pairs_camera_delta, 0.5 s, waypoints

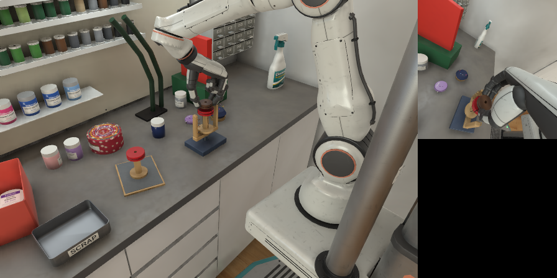R -12 -131 1054, -1 82 58, 83 -31 46, 38, tips 21 37 176, 34 96 177, 8 96 177, -14 58 81, -31 59 73. Base. Camera 687, 0 -82 -58

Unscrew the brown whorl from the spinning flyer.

position x=+1 y=-2 z=-1 rotation rx=+0.6 ry=-45.3 rz=-31.8 grip=-14 thumb thumb_x=+3 thumb_y=+28 thumb_z=-8 index index_x=-2 index_y=-12 index_z=-3 middle middle_x=+0 middle_y=-11 middle_z=-4 ring ring_x=+0 ring_y=+3 ring_z=-1 little little_x=+1 little_y=+0 little_z=+0 | base forward=+0 left=+0 turn_left=+0.0
